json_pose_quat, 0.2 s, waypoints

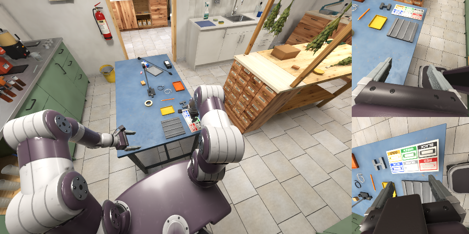R 441 -382 146, 31 -17 -94, -94 8 -32, 94. L 404 43 183, 6 -68 -73, -100 0 -8, 94. Camera 7 -34 849, 53 -27 -80, -45 -89 0
{"right": {"position": [0.441, -0.382, 0.146], "rotation": [0.060, -0.658, 0.732, -0.169], "gripper": 0.094}, "left": {"position": [0.404, 0.043, 0.183], "rotation": [0.230, 0.647, -0.669, 0.285], "gripper": 0.094}}

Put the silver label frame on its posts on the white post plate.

{"right": {"position": [0.436, -0.379, 0.153], "rotation": [0.061, -0.657, 0.733, -0.164]}, "left": {"position": [0.405, 0.043, 0.183], "rotation": [0.229, 0.648, -0.668, 0.286]}}
